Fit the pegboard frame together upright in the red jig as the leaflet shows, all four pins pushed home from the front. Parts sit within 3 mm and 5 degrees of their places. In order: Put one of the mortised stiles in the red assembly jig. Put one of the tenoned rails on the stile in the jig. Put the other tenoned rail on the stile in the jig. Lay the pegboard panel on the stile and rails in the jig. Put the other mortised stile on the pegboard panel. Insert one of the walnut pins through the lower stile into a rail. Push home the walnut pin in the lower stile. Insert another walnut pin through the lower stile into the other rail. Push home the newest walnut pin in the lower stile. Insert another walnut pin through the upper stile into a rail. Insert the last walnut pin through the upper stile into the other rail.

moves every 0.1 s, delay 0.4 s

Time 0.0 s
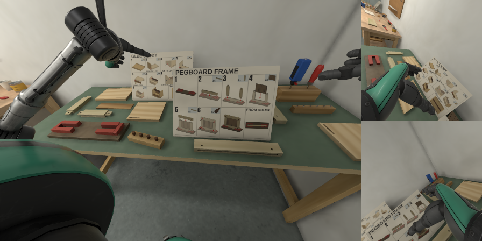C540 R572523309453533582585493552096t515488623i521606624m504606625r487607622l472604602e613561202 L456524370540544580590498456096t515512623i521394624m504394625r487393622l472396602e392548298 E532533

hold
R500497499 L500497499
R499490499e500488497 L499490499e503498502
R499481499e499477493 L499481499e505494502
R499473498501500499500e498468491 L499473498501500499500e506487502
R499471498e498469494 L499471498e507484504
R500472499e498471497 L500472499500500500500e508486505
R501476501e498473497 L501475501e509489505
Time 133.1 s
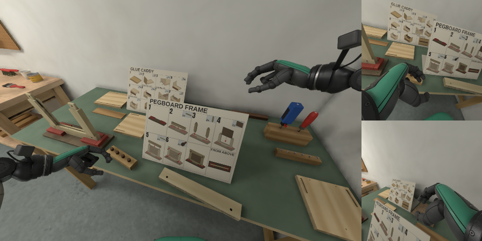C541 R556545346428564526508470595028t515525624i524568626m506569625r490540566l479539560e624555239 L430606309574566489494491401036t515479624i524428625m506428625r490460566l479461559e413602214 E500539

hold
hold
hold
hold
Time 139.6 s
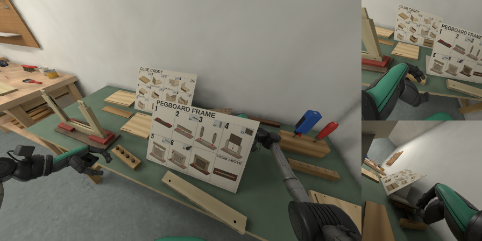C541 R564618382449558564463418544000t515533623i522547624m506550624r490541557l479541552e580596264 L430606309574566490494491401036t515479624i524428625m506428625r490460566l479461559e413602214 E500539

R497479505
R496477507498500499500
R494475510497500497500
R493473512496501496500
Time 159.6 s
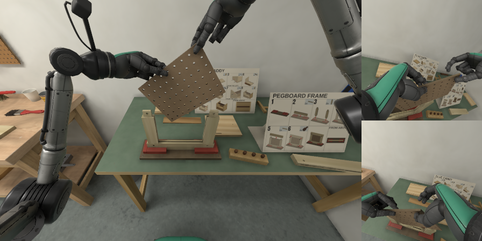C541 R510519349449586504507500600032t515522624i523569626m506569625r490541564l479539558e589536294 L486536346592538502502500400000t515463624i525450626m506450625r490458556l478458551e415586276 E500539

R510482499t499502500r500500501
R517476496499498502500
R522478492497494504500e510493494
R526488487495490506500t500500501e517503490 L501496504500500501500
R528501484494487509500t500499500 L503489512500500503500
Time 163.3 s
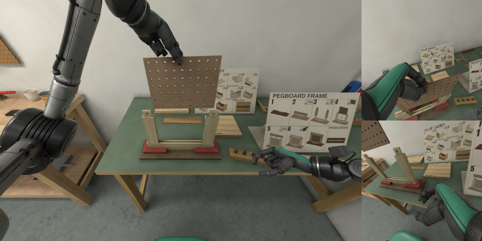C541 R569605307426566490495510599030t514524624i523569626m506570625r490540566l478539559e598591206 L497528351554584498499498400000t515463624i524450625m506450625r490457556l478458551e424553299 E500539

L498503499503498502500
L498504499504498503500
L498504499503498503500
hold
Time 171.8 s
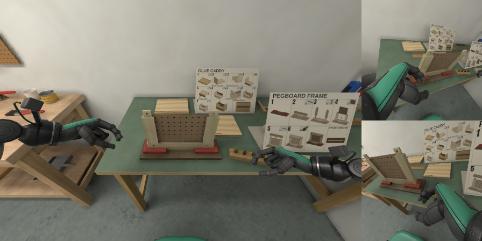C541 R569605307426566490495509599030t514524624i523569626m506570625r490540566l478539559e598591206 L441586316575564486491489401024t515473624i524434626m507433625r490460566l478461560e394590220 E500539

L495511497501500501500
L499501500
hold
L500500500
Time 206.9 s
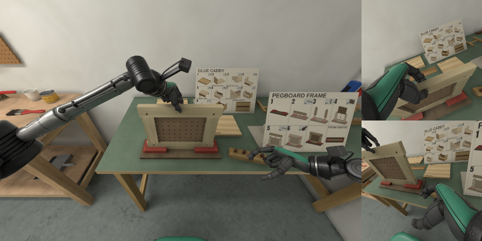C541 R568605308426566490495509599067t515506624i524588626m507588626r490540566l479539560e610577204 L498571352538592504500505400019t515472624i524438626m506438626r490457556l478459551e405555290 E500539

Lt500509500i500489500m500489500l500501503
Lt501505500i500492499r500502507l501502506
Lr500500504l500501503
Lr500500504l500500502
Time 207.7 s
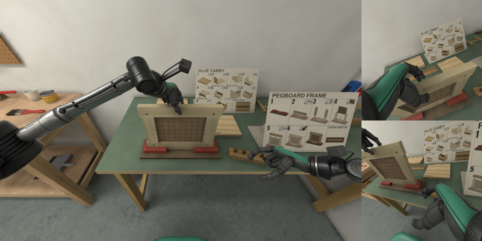C541 R568605308426566490495509599067t515506624i524588626m507588626r490540566l479539560e610577204 L498572352538593504500504400041t515481624i524425625m507424626r490459562l478460556e405556290 E500539

Lr500501501
hold
L499495500e499494501
L498486500
L497479500
L498477499
L498481500
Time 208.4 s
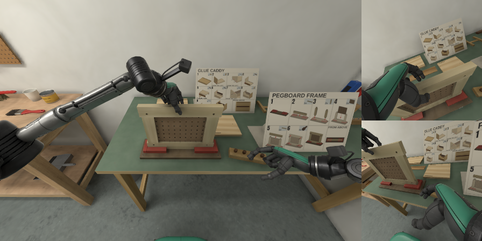C541 R568605308426566490495509599067t515506624i524588626m507588626r490540566l479539560e610577204 L498572352538593504500504400042t515481624i524425625m507424626r490460566l479460559e405555290 E500539

hold
hold
hold
hold
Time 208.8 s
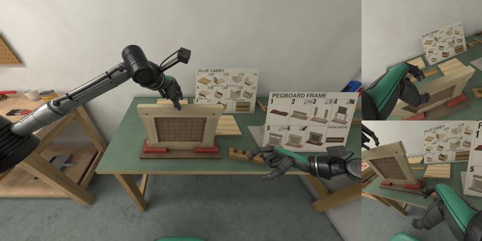C541 R568605308426566490495509599067t515506624i524588626m507588626r490540566l479539560e610577204 L497564352538592504500505400042t515481624i524425625m507424626r490460566l479460559e406551291 E500539

Lt500504501i499495502m499505498
Lt500513501i497485502m499518487
Lt500523500i494479500m499530467
Lt500525498i493477497m500525458
Lt500519498i494484497m501512465
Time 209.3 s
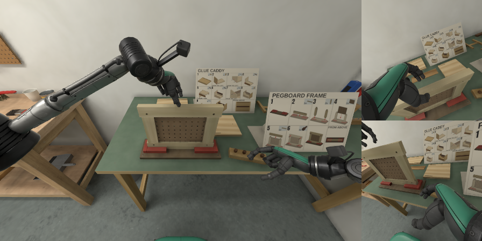C541 R568605308426566490495509599067t515506624i524588626m507588626r490540566l479539560e610577204 L497563352538593504500504400043t515482625i524423626m506425625r490460566l479460559e406551291 E500539

Lm501502485
Lm501501494
Lm500500497
hold
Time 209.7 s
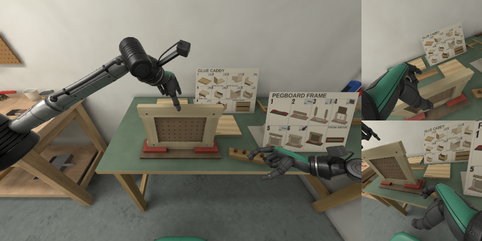C541 R568605308426566490495509599067t515506624i524588626m507588626r490540566l479539560e610577204 L497563352538593504500504400067t515509624i516396624m506456582r490460566l479460559e406551291 E500539

hold
hold
hold
L510489483500498498500t500489502i500505501
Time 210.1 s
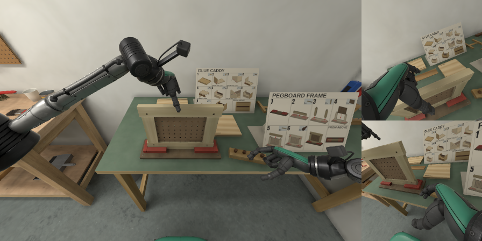C541 R568605308426566490495509599067t515506624i524588626m507588626r490540566l479539560e610577204 L497563352538593504500504400071t515512623i515396624m506456575r490460566l479460559e406551291 E500539

L522479467500497496500t500483502i500511501
L533479458500496494500t500484501i500512500
L538488460499495493500t500489500i500508499e521497512
L542500464499494492500t500489499i500508499
L544509470499494492500t500487500i500512500
L545520477499496493500t500487500i500513500
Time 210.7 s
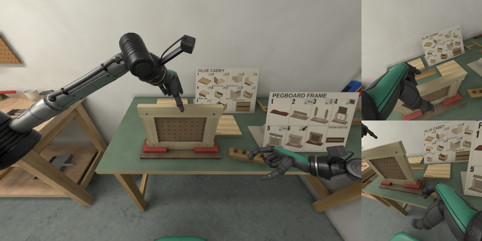C541 R568605308426566490495509599067t515506624i524588626m507588626r490540566l479539560e610577204 L502558343541591505503505400054t515500625i515405626m506456575r490460566l479460559e409550294 E500539

L545527483499497493500t500489500i500512500
L543534490500497493500t500491500i500512500e530518503
L540538495500497493500t500501500i500502500m500500499e526518501
L536542500501498494500t500496499i500506499m500500498r500500498l500500499
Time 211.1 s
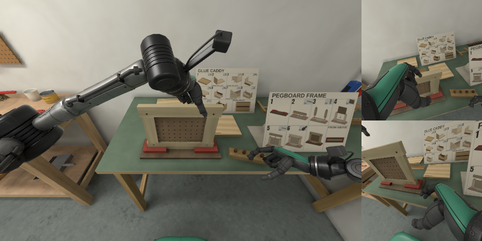C541 R568605308426566490495509599067t515506624i524588626m507588626r490540566l479539560e610577204 L520558330550586508511503401033t515485624i515418625m506456575r490460566l479460559e421553298 E500539

L533545504501499494500t500498500i500503500m500501500r500500501l500501500
L531546508500500495500t500498500i500502500m500500501r500500501
L529547511500500495500t500495499i500505499m500500499r500500499l501500499e517521492
L527548513501500495500t500501500i499500500m500499500r500499500l501500500e516519492
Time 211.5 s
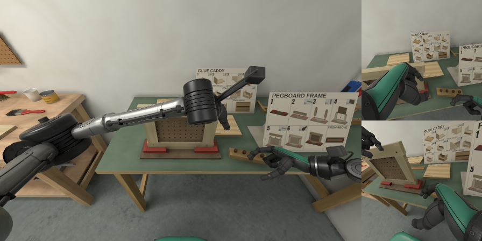C541 R568605308426566490495509599067t515506624i524588626m507588626r490540566l479539560e610577204 L537572326558581510515501401020t515478624i515428625m506456574r490460566l479460559e433560299 E500539

L524549515501500495500t500497500i500504500r500500499e516519491
L522549517501500496500t500501501i500499501m500500501r500500501l500500501e517519490
L520549519501500496500t500498500i500502500e518517490
L518550521500501497500t500501500i500499500e519515490
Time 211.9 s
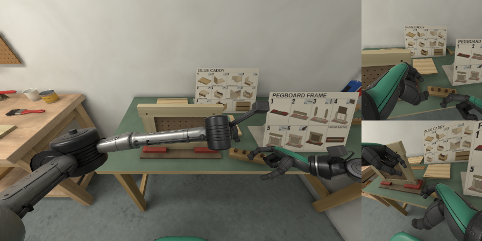C541 R568605308426566490495509599067t515506624i524588626m507588626r490540566l479539560e610577204 L550591330563577510516500401013t515473624i515433625m506457573r490460565l479461559e441569296 E500539

L515547521500501497500e519514490
L508530514e513509493
L502512506
hold
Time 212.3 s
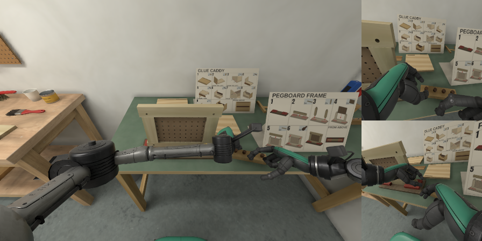C541 R568605308426566490495509599067t515506624i524588626m507588626r490540566l479539560e610577204 L560611336567573511515500401013t515473624i515433625m506456574r490460566l479461559e448576292 E500539

hold
hold
hold
L500500502
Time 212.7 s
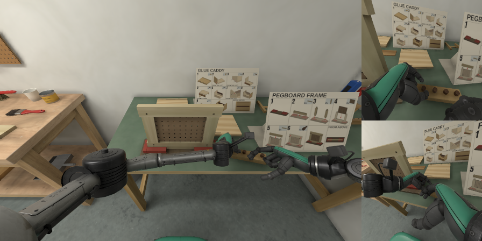C541 R568605308426566490495509599067t515506624i524588626m507588626r490540566l479539560e610577204 L563621341569572510514500401014t515474624i515433625m506456574r490460566l479461560e452578290 E500539

hold
L499499501
hold
hold
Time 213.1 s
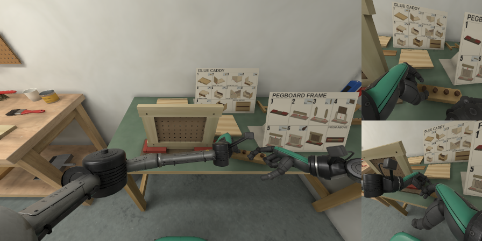C541 R568605308426566490495509599067t515506624i524588626m507588626r490540566l479539560e610577204 L563621341569572510515500401014t515474624i515433625m506456574r490460566l479461560e452578290 E500539

hold
L503508502
L506517503
L506520502
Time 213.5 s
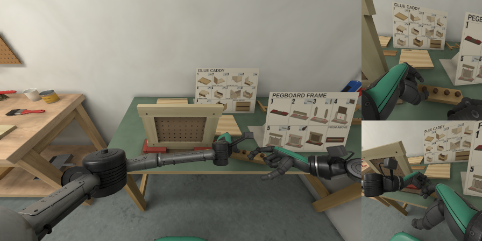C541 R568605308426566490495509599067t515506624i524588626m507588626r490540566l479539560e610577204 L563621341569572510515500401014t515474624i515433625m506456574r490460566l479461560e452578290 E500539

L503517501
L500510500
L500504500
L500500500
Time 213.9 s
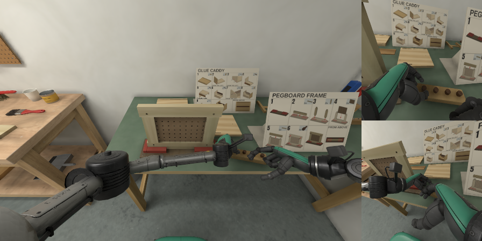C541 R568605308426566490495509599067t515506624i524588626m507588626r490540566l479539560e610577204 L565626342569572510514500401014t515474624i515433625m506456574r490460566l479461560e455580288 E500539

hold
hold
hold
hold
L500499499
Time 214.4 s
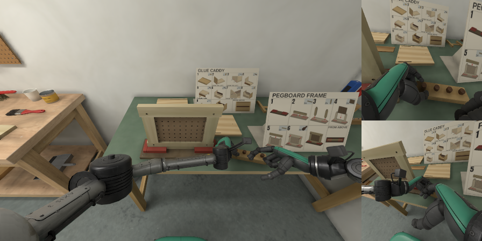C541 R568605308426566490495509599067t515506624i524588626m507588626r490540566l479539560e610577204 L565629342569572510515500401014t515474624i515433625m506456574r490460566l479461560e455581288 E500539

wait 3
Lt500496500i500504500
hold
Lt500496500i500504500
Lt500496500i500504500
Li500504500
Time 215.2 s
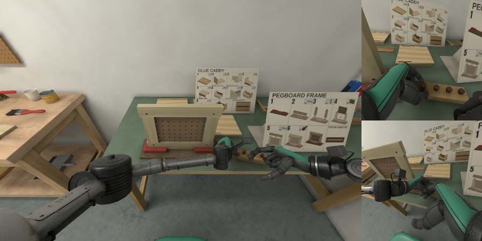C541 R568605308426566490495509599067t515506624i524588626m507588626r490540566l479539560e610577204 L565629342569572510515500401013t515473624i516433625m506456574r490460566l479461560e455581288 E500539

Lt500497500i500505500
Lt499496500i500505500
Lt500499500i500502500
Lt500495499i501506498m500500499r500500499l500500499
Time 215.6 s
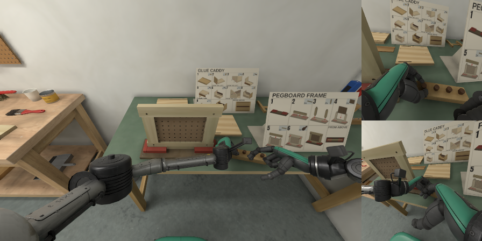C541 R568605308426566490495509599067t515506624i524588626m507588626r490540566l479539560e610577204 L565629342569572510515500401005t515468624i516439625m506456574r490460566l479461560e455581288 E500539

Lt501492497i502508496m500500497r500500497l501500497
Li501508497
Lt501490497i501509497m500500497r500500497l501499497
Li501509498m500500497r500500497l501500497
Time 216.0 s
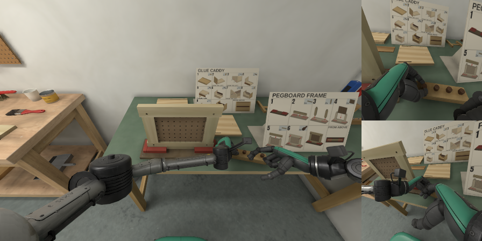C541 R568605308426566490495509599067t515506624i524588626m507588626r490540566l479539560e610577204 L565629342569572510515500401004t515468625i516440626m506456574r490460566l479461559e455581288 E500539

Lm500500497
Lm500500497r500500497l500500498
L499492499e497495504
L499477498m500500497r500499497l500500498e494490508
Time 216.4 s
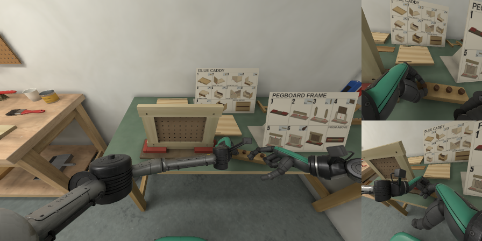C541 R568605308426566490495509599067t515506624i524588626m507588626r490540566l479539560e610577204 L565629342569572510515500401003t515466624i516441625m506456570r490460562l479460556e455581288 E500539

L493464493502503503500e485486512
L483460482504507508500m500500497r500499498l500499498e474483515
R497494500499500500500 L473462475505511512500e466480515
R494483501498500501500 L469466474506512513500m500499498r500499499e465477514
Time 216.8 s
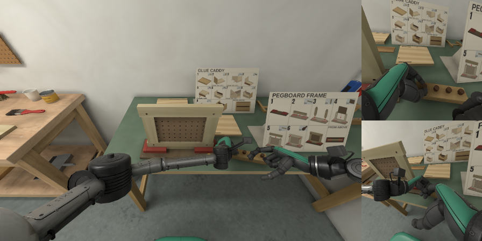C541 R568605308426566490495509599067t515506624i524588626m507588626r490540566l479539560e610577204 L565625342569572510515500401003t515466624i516441626m506456567r490460559l479460553e454579289 E500539

R492474502497500502500 L468470477506513514500
R491473502497500502500 L468476479506514514500m500499499r499499499l500499499
R488474503496500502500 L468479482507515514500
R484477504495499503500 L468482484507514514500
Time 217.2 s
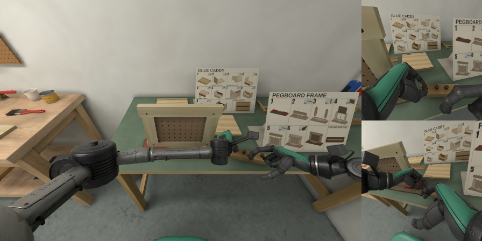C541 R567603308425566490495510599067t515506624i524588626m507588626r490540566l479539560e611576205 L555610333560580508502508400003t515466624i516441626m507456564r490459557l479459551e442571295 E500539

R479482505494499504500e514486519 L468484485507514514500e472473504
R475488506493499504500e515484522 L469487487508514514500e473473502
R473494507492499503500e514484524 L469489489508514513500e473475499
R472497507493498502500e513483527 L469491490508514513500e473477496
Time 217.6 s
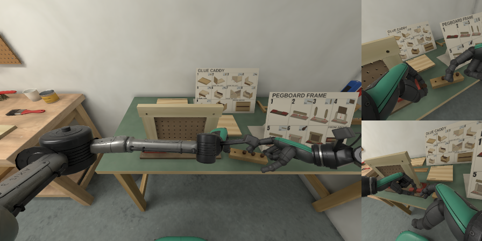C541 R562592309423563486495516599067t515506624i524588626m507588626r490540566l479539560e614573209 L542601326545589506481517403003t515466624i516441626m507455563r490458556l478458551e430562298 E500539

R472500507494498502500 L469493491508514513500e474478495
R471503507494498502500 L470495493508514513500e475480493
R472504507494498501500 L470497494508514513500e475483491
R474505507494499500500 L471499496509513512500e476483490
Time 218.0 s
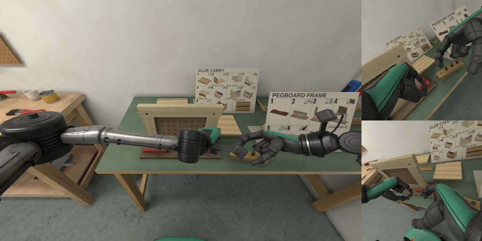C541 R551589311421558478491525596067t515506624i524588626m507588626r490540566l479539560e620566219 L529597321529595510460522411003t515466624i516441626m507455563r490458556l478458551e419552298 E500539

R475507507495499499500e499501527 L471502497509513512500
R473507506495498499500e490523526 L472503498509513512500
R470506506495497499500 L472505499508513512500
R470506506496497498500 L472506500509513512500
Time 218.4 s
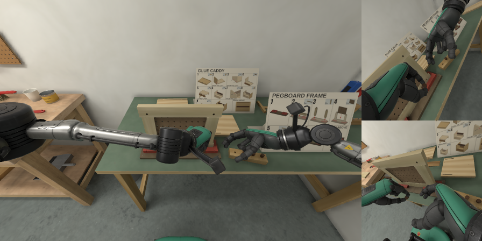C541 R540590314421554470488534593067t515506624i524588626m507588626r490540566l479539560e624556232 L516596319515597518440523424003t515466624i516441626m507455563r490458556l478458551e409545294 E500539

R470507505497497497500 L471509501509513512500
R470507504497498496500 L471511503509514512500
R471507505497498495500 L471512504509514512500
R471507505497498494500 L472513505509513512500
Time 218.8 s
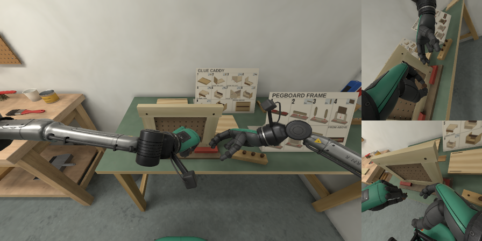C541 R529593316423553464485540590067t515506624i524588626m507588626r490540566l479539560e619567242 L504598319503596529423521439003t515466624i516441626m507455563r490458556l478458551e399540289 E500539

R471507504498498494500 L472515506509513512500e485493485
R471507504499498494500 L473517507509513512500
R471507504499498493500 L472519509510513512500
R471507503500498491500 L473521510510513512500
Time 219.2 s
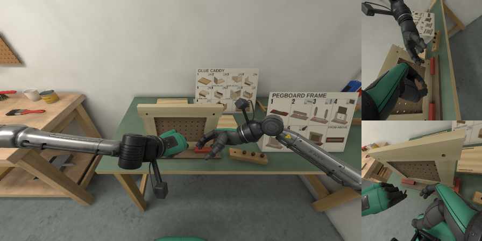C541 R517596318428556459485546588067t515506624i524588626m507588626r490540566l479539560e611576253 L492602321494591542410513458003t515466624i516441626m507455563r490458556l478458551e391538282 E500539

R472507503501499490500 L472523511509513512500
R473507503501500490500 L473525513509513512500
R475506503502500490500 L473529516510513512500
R477505503503500490500 L473534520510513512500
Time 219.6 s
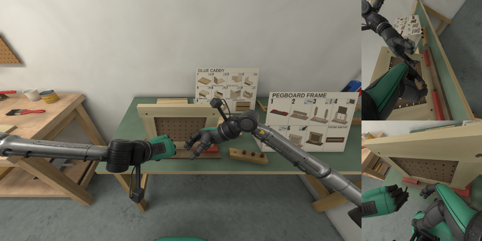C541 R506599320435562456488549587067t515506624i524588626m507588626r490540566l479539560e601580264 L481610325488582556403502476003t515466624i516441626m507455563r490458556l478458551e386537276 E500539

R482504502503501492500 L478531518507511509500e498513496
R490502501 L488518510504506505500e499509498
hold
hold
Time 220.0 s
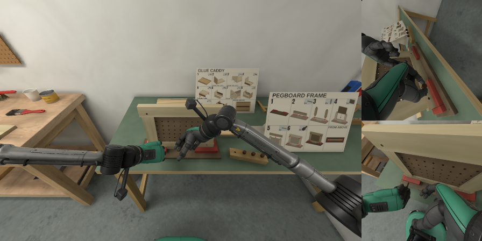C541 R496602321444571457494548588067t515506624i524588626m507588626r490540566l479539560e592581273 L469621332486571569401487494003t515466624i516441626m507455563r490458556l478458551e384540273 E500539

hold
L500499500
hold
L499500506501500500500
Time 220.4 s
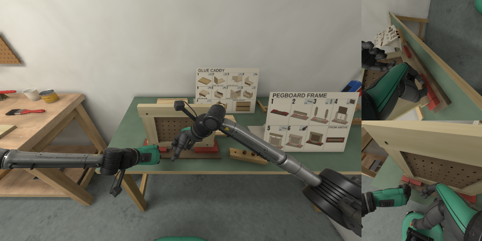C541 R493603322446574459497547588067t515506624i524588626m507588626r490540566l479539560e589581275 L466625334487568572402482499003t515466624i516441626m507455563r490458556l478458551e384542273 E500539

L499500512
L499500510501500500500
L500499504
hold
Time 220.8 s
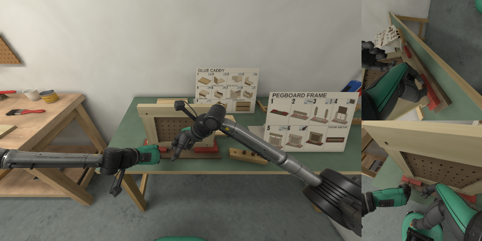C541 R493603322446574459497547588067t515506624i524588626m507588626r490540566l479539560e589581275 L466625335487568572402482498003t515466624i516441626m507455563r490458556l478458551e384542273 E500539

hold
L501500502
L501500504
L501500506
L501500506
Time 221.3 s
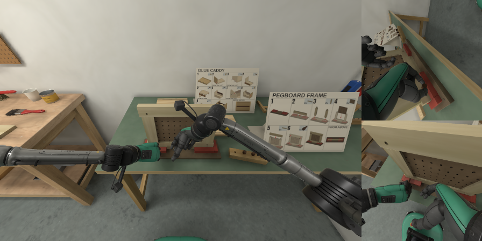C541 R493603322446574459497547588067t515506624i524588626m507588626r490540566l479539560e589581275 L466625338487567573402483498003t515466624i516441626m507455563r490458556l478458551e385542274 E500539

L501500504
L500499503
hold
hold
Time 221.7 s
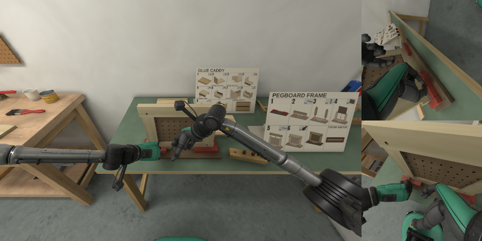C541 R493603322446574459497547588067t515506624i524588626m507588626r490540566l479539560e589581275 L466625339487567573402483498003t516466624i516441626m507455563r490458556l478458551e385542275 E500539

L499500499t500492498i502510497r500499499
L499500496
hold
hold
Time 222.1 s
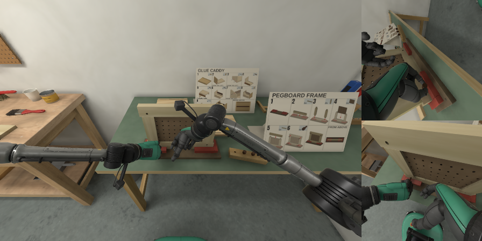C541 R493603322446574459497547588067t515506624i524588626m507588626r490540566l479539560e589581276 L467625340487567573402483498003t516466624i516441626m507455563r490458556l478458551e386542275 E500539

hold
hold
hold
L501500499
